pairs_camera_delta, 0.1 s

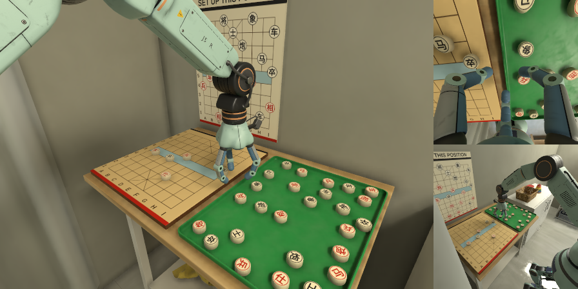R 48 76 661, 4 90 43, 22 42 -88, 53, tips 0 -34 146, 30 17 147, -30 17 147. Base. Camera 413, -4 -90 -43

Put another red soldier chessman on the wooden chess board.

position x=+10 y=+19 z=-30 rotation rx=-0.2 ry=-3.6 rz=-1.7 grip=+1 thumb thumb_x=+0 thumb_y=+0 thumb_z=+0 index index_x=+1 index_y=+1 index_z=+0 middle middle_x=-1 middle_y=+1 middle_z=+0 | base forward=+0 left=+0 turn_left=+0.0
